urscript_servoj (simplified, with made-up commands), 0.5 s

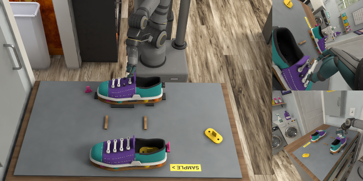R joints 37 -23 12 118 12 44 -40, 395 -130 1032, 2 -30 -95, 100 5 0, 33, tips 13 7 105, 13 67 105, 5 37 53. Torso joints 438. Base. Camera 1362 -111 1997, -67 1 -75, 1 100 1
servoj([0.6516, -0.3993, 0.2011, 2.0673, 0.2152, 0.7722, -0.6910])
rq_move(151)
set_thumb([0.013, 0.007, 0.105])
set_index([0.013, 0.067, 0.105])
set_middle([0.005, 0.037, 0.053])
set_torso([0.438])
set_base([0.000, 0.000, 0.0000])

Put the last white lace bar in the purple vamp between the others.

servoj([0.6798, -0.3715, 0.2132, 2.1537, 0.1841, 0.6507, -0.6451])
rq_move(199)
set_thumb([0.013, 0.016, 0.104])
set_index([0.013, 0.059, 0.105])
set_middle([0.005, 0.037, 0.052])
